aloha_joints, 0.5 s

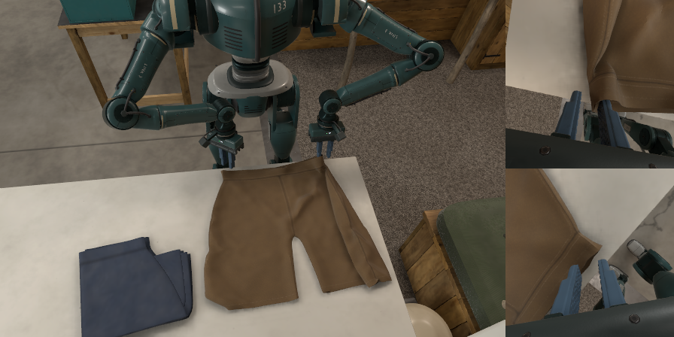R joints 63 33 -119 128 -150 78 152, 260 -111 46, 24 0 -97, -63 -76 -16, 23. L joints 55 61 -113 133 -158 67 92, 260 224 44, 24 0 -97, 0 -100 0, 23. Torso joints 502. Base. Camera 1025 -117 1086, -57 7 -82, 12 99 0
[0.959, 1.073, -1.968, 2.319, -2.754, 1.175, 1.608, 0.21, 1.096, 0.584, -2.077, 2.235, -2.625, 1.369, 2.647, 0.21, 0.502, 0.000, 0.000, 0.000]

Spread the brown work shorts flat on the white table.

[1.091, 1.157, -1.903, 2.408, -2.458, 1.226, 1.461, 0.27, 1.269, 0.664, -2.048, 2.338, -2.357, 1.327, 2.364, 0.26, 0.502, 0.000, 0.000, 0.000]
